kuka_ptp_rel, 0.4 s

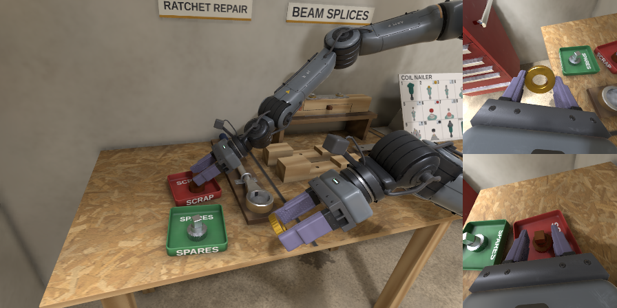R joints 76 11 -124 53 -2 -20 -64, 769 -62 54, 80 26 -54, 30 -95 0, 46. L joints 7 9 -25 112 48 -61 151, 579 220 146, 80 16 -58, 3 -97 -23, 56. Torso joints 434. Base. Camera 667 516 443, 1 -88 -48, -100 -3 4

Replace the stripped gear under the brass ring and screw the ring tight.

R: PTP_REL {A1 1.80, A2 1.96, A3 0.26, A4 4.54, A5 -0.75, A6 -1.94, A7 0.03}
L: GRIP(46.7)
